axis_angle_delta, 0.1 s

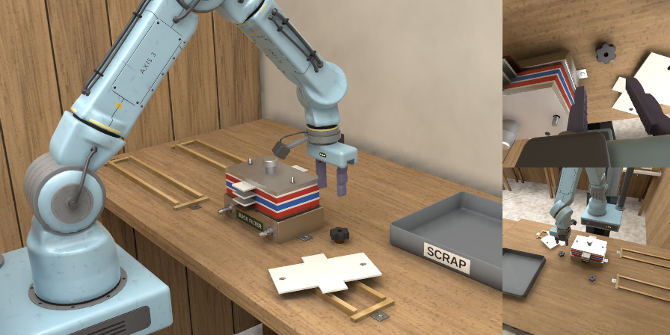R 558 -68 118, 1 -1 -100, 2 -100 1, 46. Base. Camera -273 -1059 634, 52 78 -35, 82 -57 -5

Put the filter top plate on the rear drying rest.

position: -0.9 3.4 3.4; rotation: 0.27 0.96 0.03 0.2
